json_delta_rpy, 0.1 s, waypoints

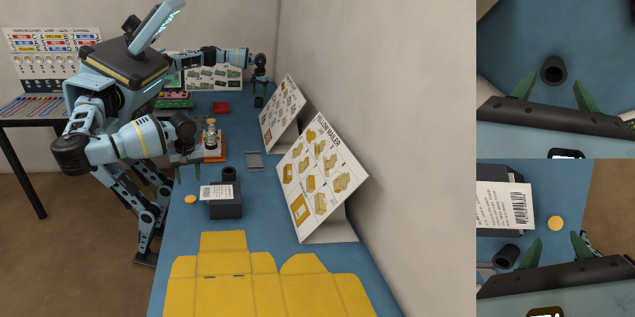R 446 -368 101, -1 0 -100, -86 -51 0, 56. L 568 587 85, 0 1 -100, -87 50 0, 73. Base. Camera 768 -1100 700, -16 82 -55, 98 20 1

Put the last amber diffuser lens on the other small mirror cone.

{"right": {"position": {"x": 1.0, "y": -4.9, "z": -60.0}, "grip": 0.47}, "left": {"position": {"x": 0.3, "y": 0.2, "z": -0.1}, "rotation": {"roll": 0.3, "pitch": -0.2, "yaw": -0.4}}, "base": {"forward": -0.2, "left": 0.2, "turn_left": 0.0}}
